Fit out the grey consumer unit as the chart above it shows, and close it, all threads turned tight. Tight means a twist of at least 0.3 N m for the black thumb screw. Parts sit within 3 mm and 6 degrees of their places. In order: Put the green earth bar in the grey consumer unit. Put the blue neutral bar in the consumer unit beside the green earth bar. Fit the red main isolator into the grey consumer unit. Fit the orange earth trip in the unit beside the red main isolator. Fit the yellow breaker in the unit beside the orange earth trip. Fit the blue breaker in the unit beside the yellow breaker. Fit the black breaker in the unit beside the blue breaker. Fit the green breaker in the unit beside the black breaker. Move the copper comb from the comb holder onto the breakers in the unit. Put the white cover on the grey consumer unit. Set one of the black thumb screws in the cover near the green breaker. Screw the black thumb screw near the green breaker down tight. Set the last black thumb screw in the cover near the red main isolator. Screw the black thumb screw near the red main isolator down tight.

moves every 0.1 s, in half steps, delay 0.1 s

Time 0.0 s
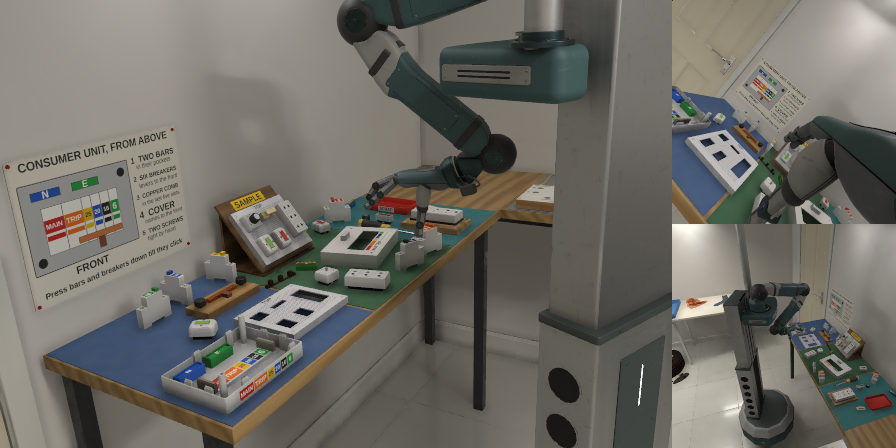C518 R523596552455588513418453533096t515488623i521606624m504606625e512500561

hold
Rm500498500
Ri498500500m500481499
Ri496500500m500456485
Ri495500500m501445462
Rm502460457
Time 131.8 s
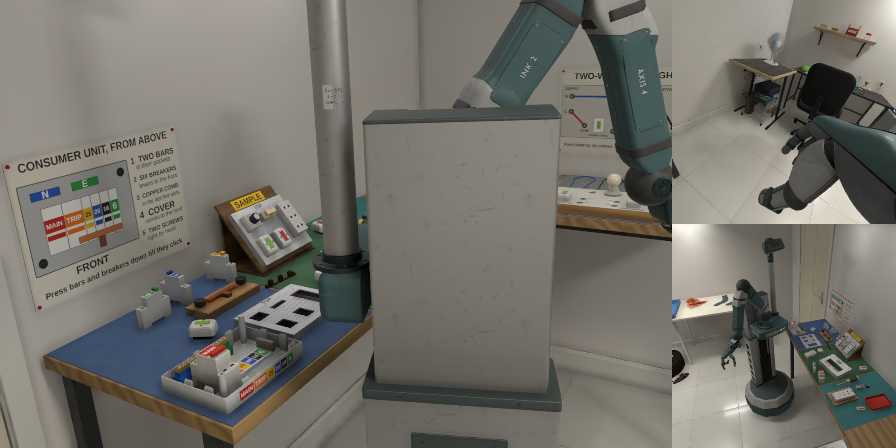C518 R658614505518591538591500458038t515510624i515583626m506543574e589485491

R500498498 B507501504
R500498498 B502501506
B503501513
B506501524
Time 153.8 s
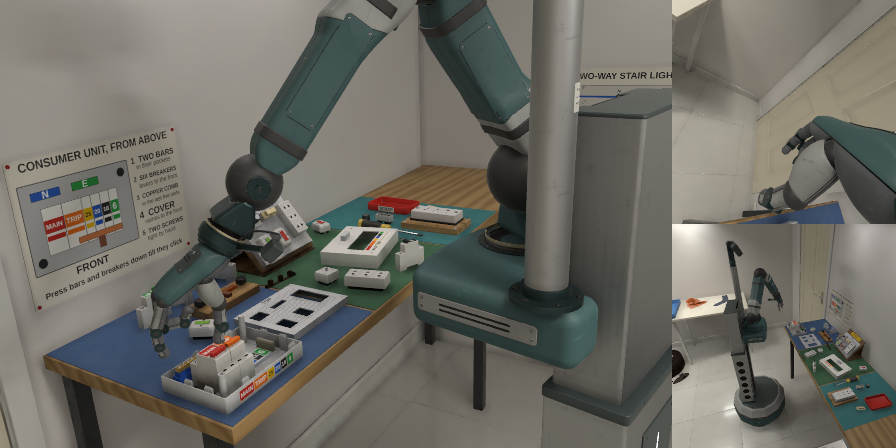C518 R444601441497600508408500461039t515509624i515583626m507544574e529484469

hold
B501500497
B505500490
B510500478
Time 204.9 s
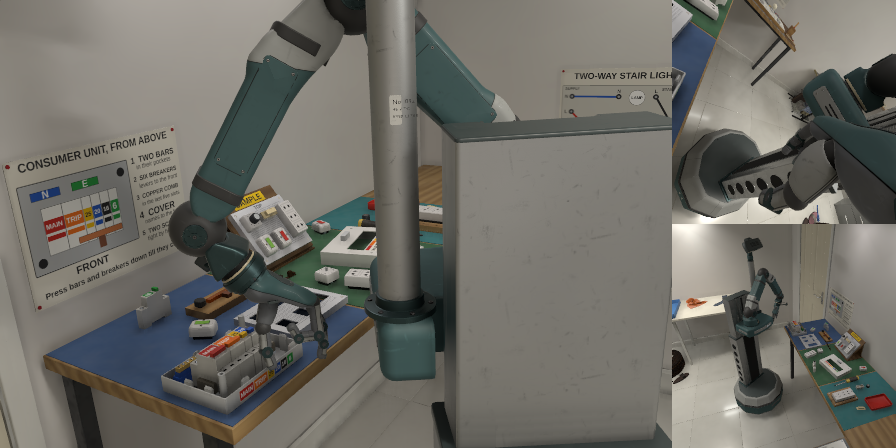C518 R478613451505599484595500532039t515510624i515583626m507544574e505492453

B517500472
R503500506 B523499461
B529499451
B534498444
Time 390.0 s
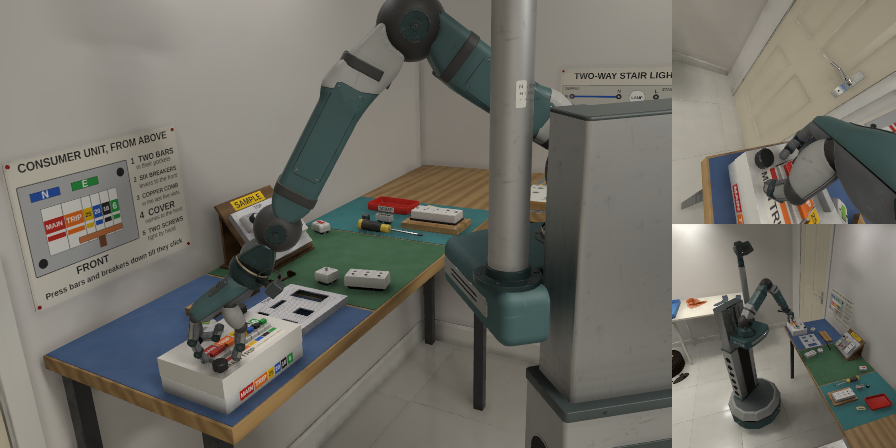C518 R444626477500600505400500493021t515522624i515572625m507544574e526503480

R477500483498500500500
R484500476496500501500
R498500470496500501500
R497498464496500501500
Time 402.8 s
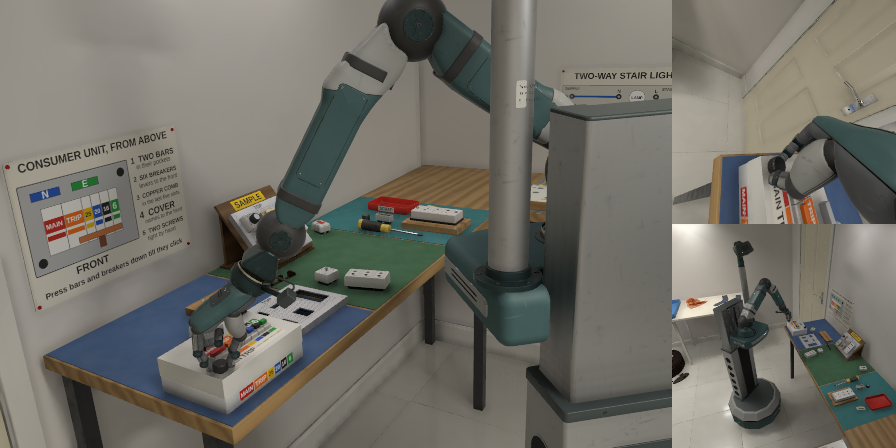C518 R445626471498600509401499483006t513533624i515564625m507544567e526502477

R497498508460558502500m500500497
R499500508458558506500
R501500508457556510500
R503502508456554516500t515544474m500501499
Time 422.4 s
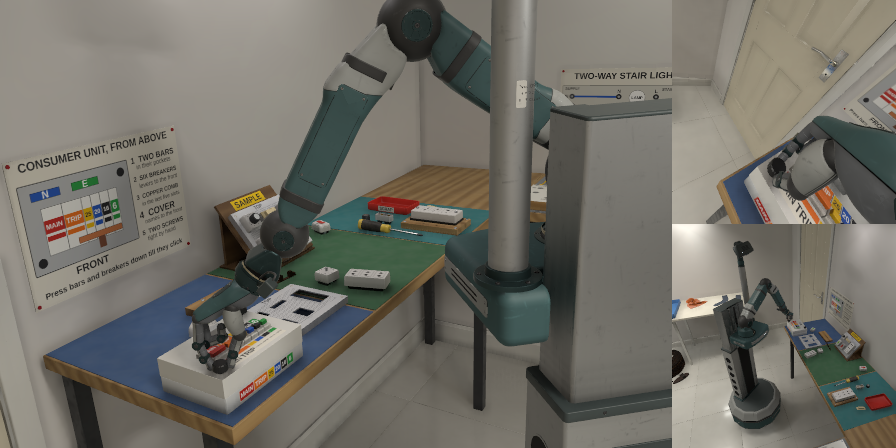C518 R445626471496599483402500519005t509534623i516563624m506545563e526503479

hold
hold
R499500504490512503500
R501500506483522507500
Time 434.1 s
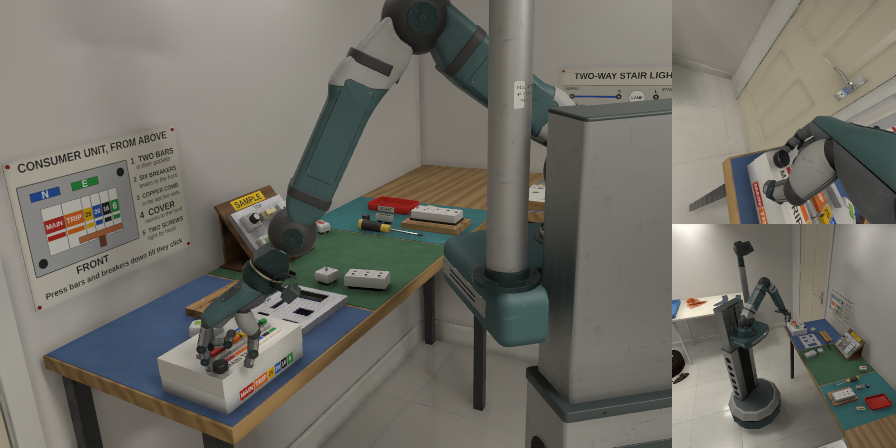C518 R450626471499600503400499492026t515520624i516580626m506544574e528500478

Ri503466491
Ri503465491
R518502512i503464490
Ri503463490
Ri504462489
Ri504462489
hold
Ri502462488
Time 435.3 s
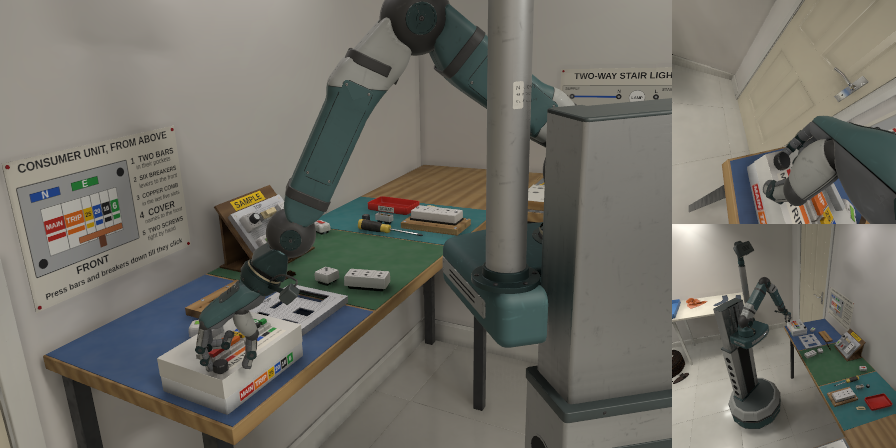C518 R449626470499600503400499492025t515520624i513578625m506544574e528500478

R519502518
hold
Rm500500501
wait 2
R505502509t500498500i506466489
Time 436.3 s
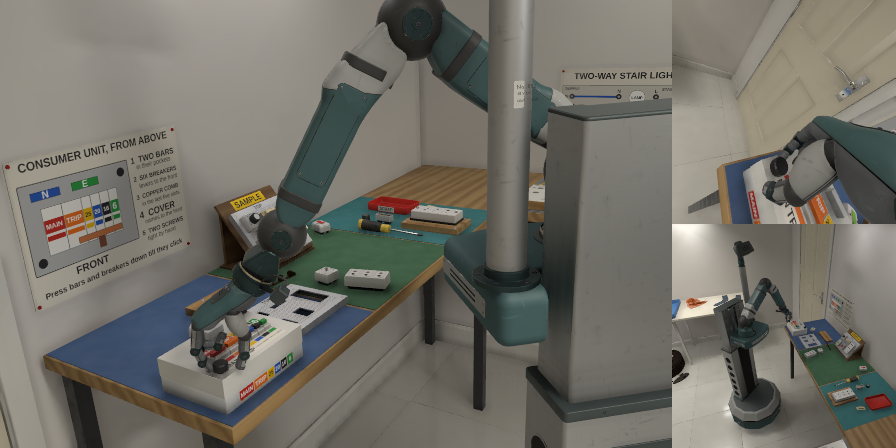C518 R445627471500600502400500492019t515519624i517563623m506544574e526503478

R505472505i502486494
R507460505i502489496
R507458503i501493497
R502474502i498514505
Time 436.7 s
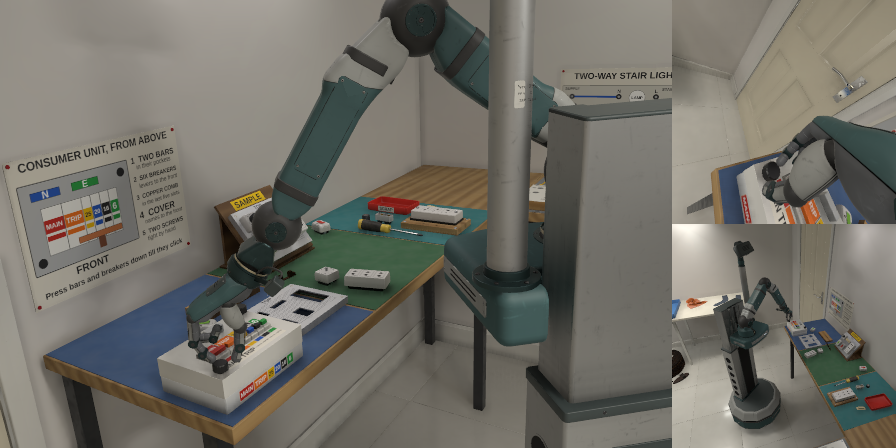C518 R445622471500600502400500493014t515519624i518552619m506544574e528500478

Ri498522506
R500500500i498520504
Ri499511502
hold
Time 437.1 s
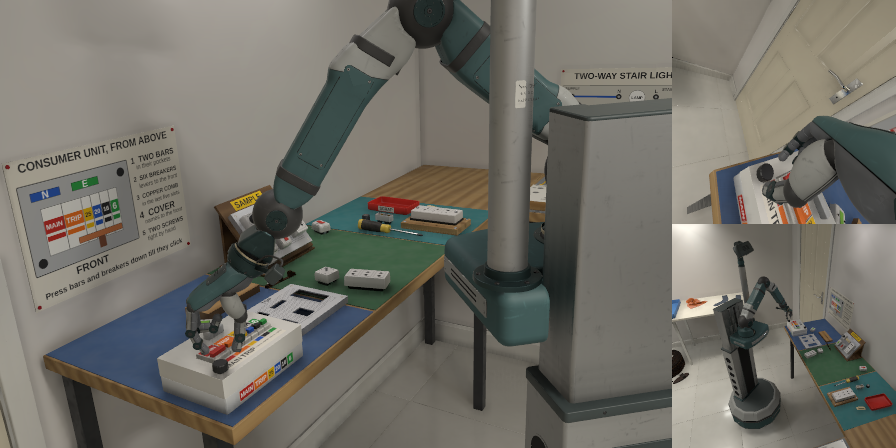C518 R445619471500600502400500493023t515519624i516571625m506544575e530498478

hold
R495494533500508500500t500505500i500497500
R492486572500514500500t501511499i501491499m500500498
R492482614500522500500t500504500i500495499m500500499
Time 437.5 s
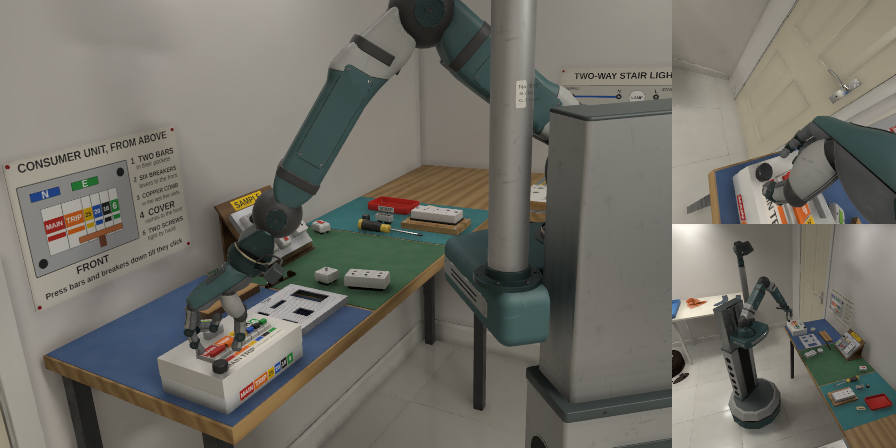C518 R445618473500600502400500495025t515519624i515575626m506544575e530498479

R493484647500528500500t500498500i500501500m500500501
R501496662500530500500t499495501m500500501
R511510660500530500500
R515516633500524500500
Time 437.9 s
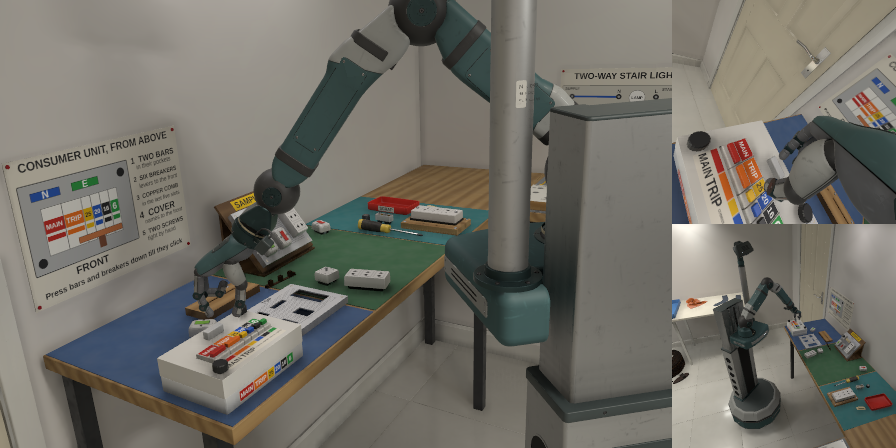C518 R443616506500600501401500517021t515522624i516572625m506544574e531499494

R514516599500518500500
R510508555
R507504521
hold
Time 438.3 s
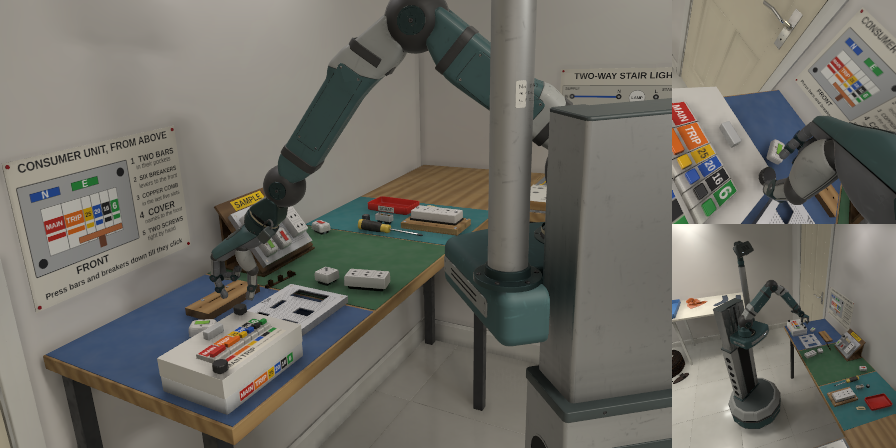C518 R445619523501600501404500528022t515521625i516573625m506544574e530501500

R501500504500500500500
R500500502
hold
hold
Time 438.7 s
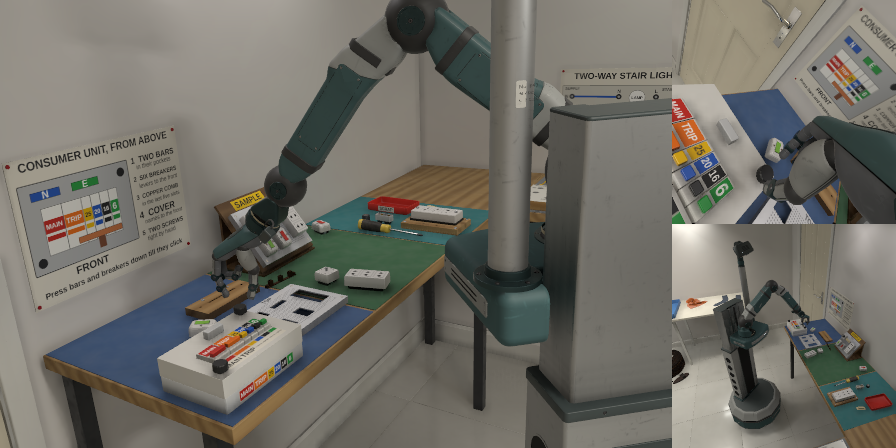C518 R445619523501600502404500528022t515521625i516573625m506544574e530501500

R502510500
R502524502
R500530502
R500528500
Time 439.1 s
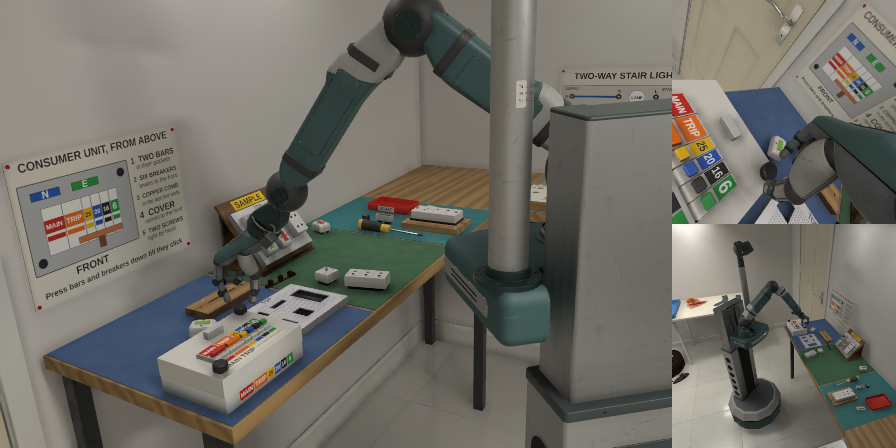C518 R446623523501600502404500528022t515521625i516573625m506544574e528503501

R507520493
R512512486
R515504490
R514500496
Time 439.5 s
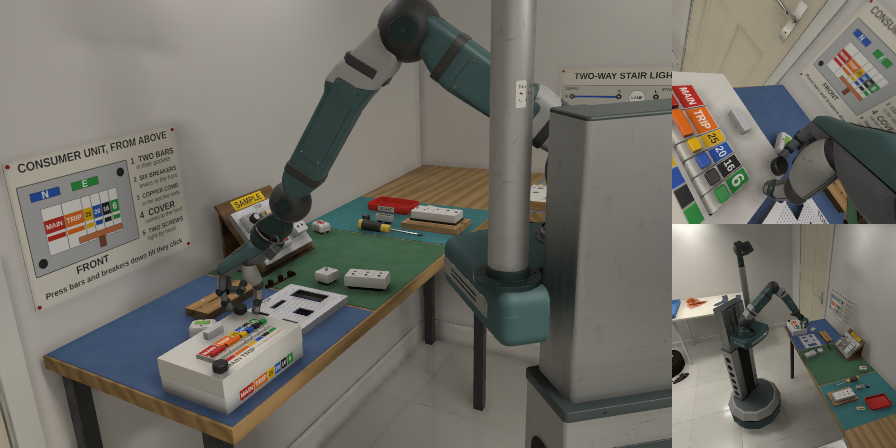C518 R447626522501600501404500528023t515521625i515574626m506544574e528504500

R516500500
R518500499
R514500502i500494500
R511502505500500500500i499491499
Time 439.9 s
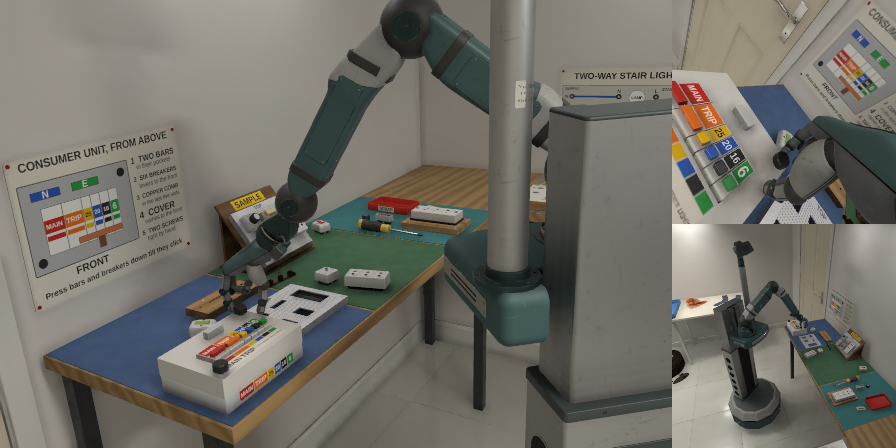C518 R450626521500600502404500528027t515521625i515581626m506544574e529503500

R511502507i499488499
Ri499486498
Ri500485498
R511502507i500483498
Ri500482498
Ri500481497
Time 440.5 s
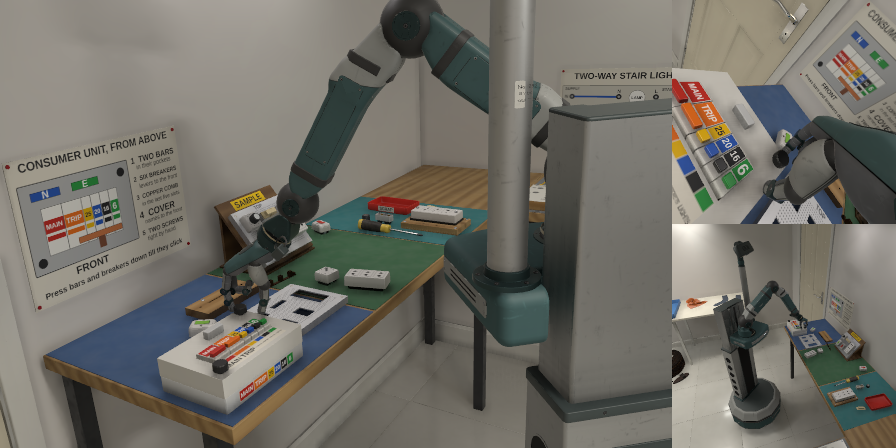C518 R450626522500600502404499527026t515521625i515580626m506544574e529503500

Ri501479497
R511502507500502498500i501478496
R513500506i501477496
R515500506i501477495
R517502508i502476495
R519502507i502475495
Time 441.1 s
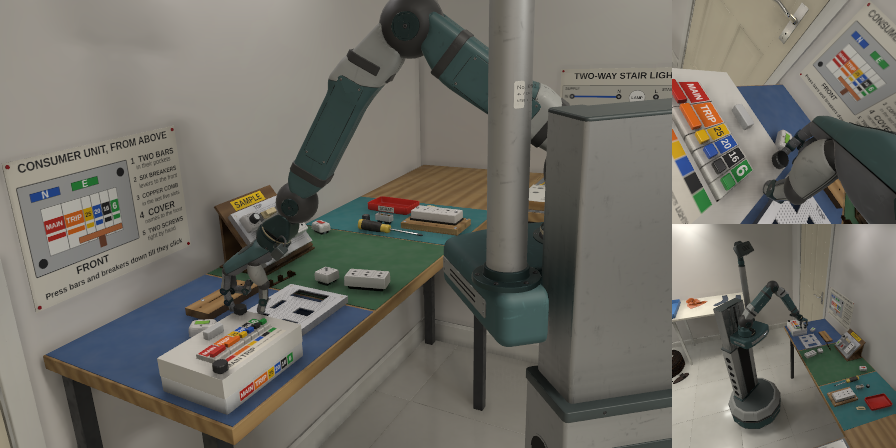C518 R449626522500600503404499527025t515521625i515579626m506544574e529503500

Ri502474494
Ri502473494
Ri502471493
hold
R517502506t500498500i502472493
R505502505
R489500506498502498500i503471493
R485500506
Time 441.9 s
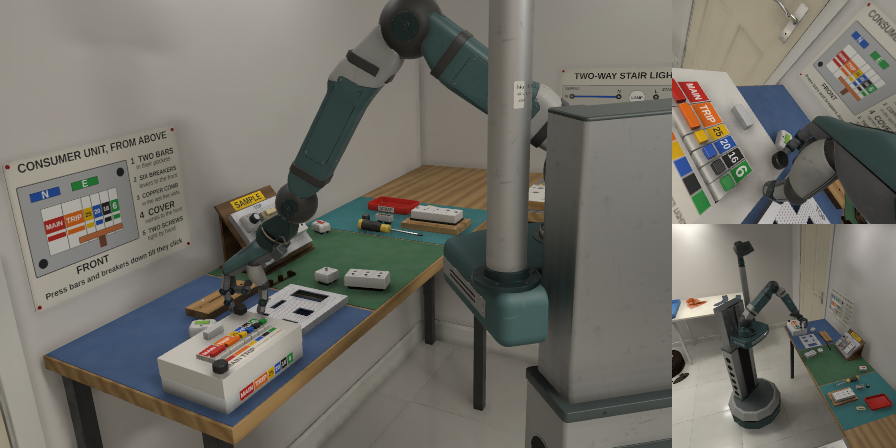C518 R449626522500600502404499527025t515519625i514576625m506544574e529503500

R489498510
R497488507i502485495
R503476504i501490496
R504462501i501494498
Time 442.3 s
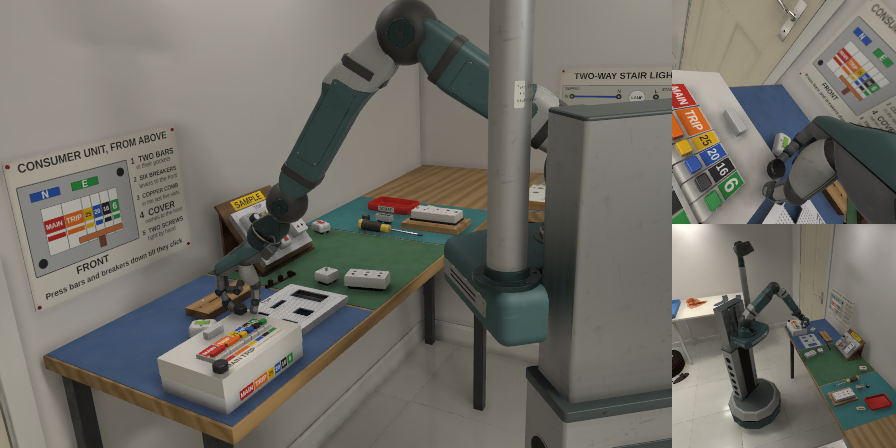C518 R445626523501600502404500528019t515519625i516562623m506543574e527505501

R504458499i501497499
R500472500i499510503
Ri498517504
Ri498515503
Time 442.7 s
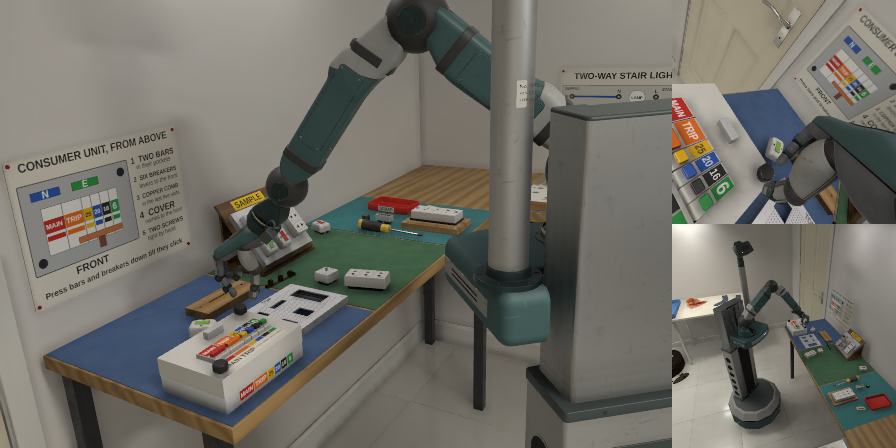C518 R446619523501600502404500528019t515519625i516562623m506544574e531501500

Ri499509501
hold
R504496499t500501499i500501500
R518478495
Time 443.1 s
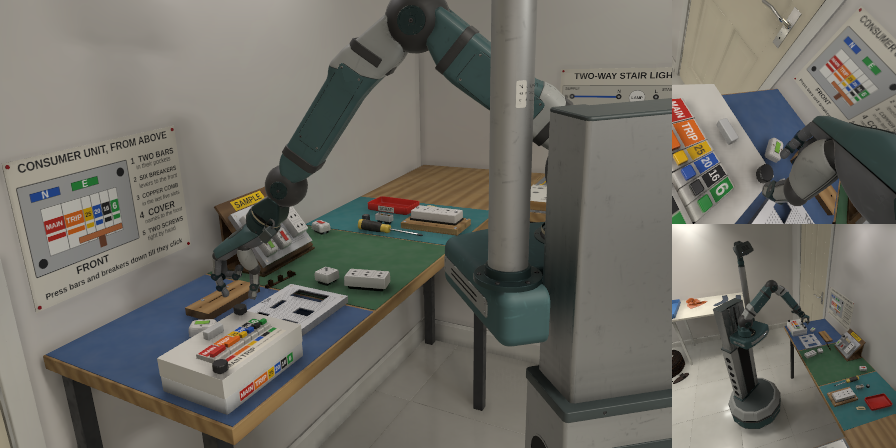C518 R445619523501600502404500528025t515519625i515574625m506544574e530501500

R537452489500502500500
R560420481498502500500
R576402477498504500500
R572410478
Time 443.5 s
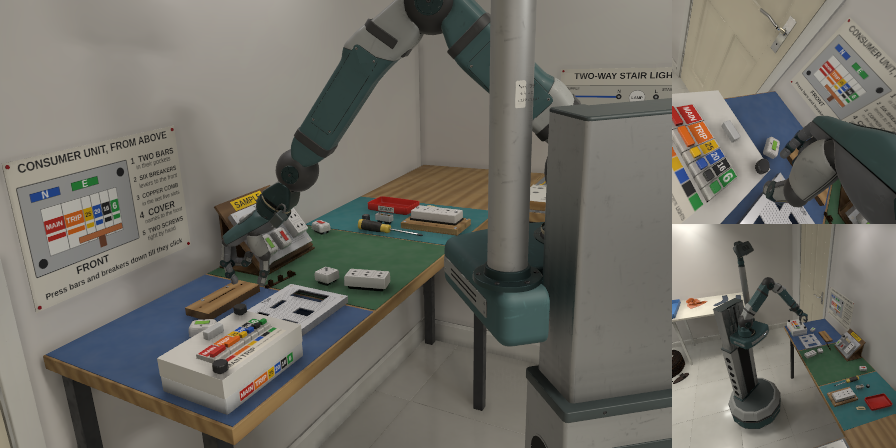C518 R453609521500600501404500529024t515520624i515575625m506544574e539492497

R554430484498502498500
R529462492498502498500
hold
hold
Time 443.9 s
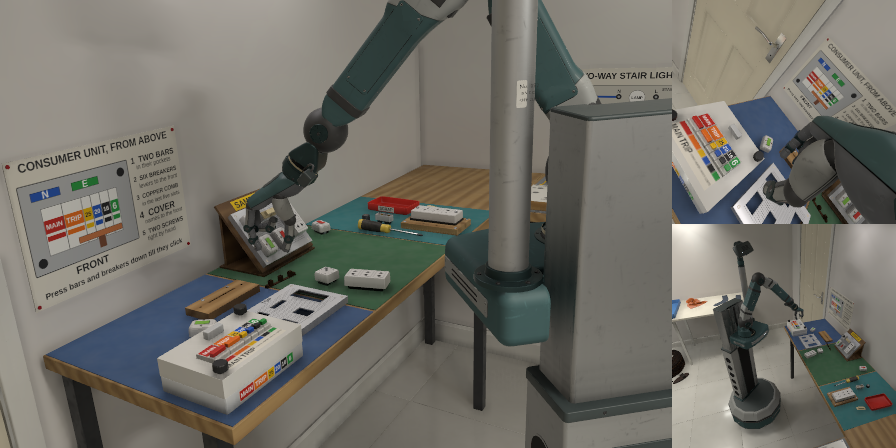C518 R465594518500600500405500531024t515520624i515575625m506544574e555482492

hold
hold
hold
hold
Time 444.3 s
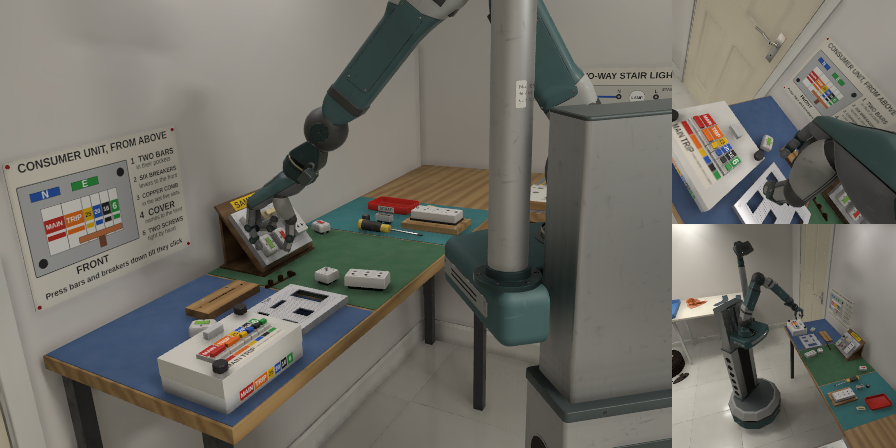C518 R465594518500600500405500531024t515520624i515575625m506544574e555482492

hold
hold
hold
hold
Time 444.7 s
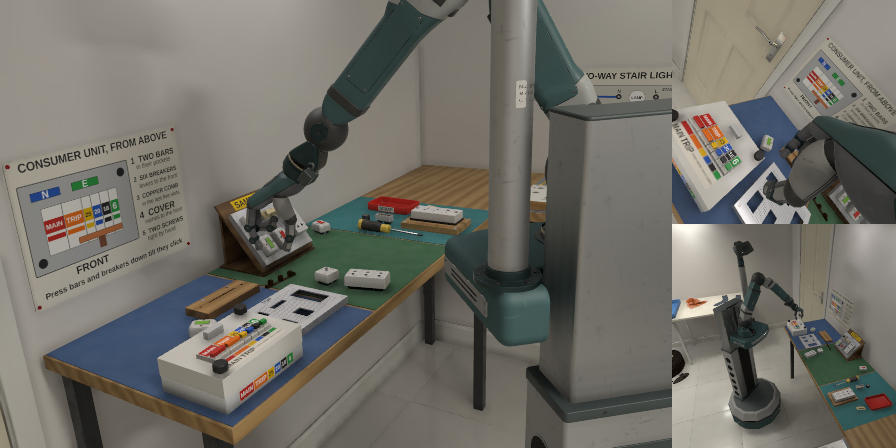C518 R465594518500600500405500531024t515520624i515575625m506544574e555482492

hold
hold
hold
hold
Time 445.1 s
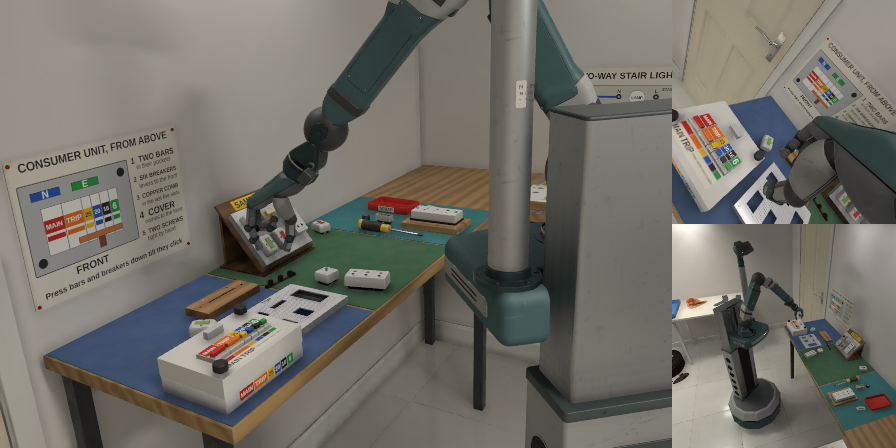C518 R465594518500600500405500531024t515520624i515575625m506544574e555482492

done
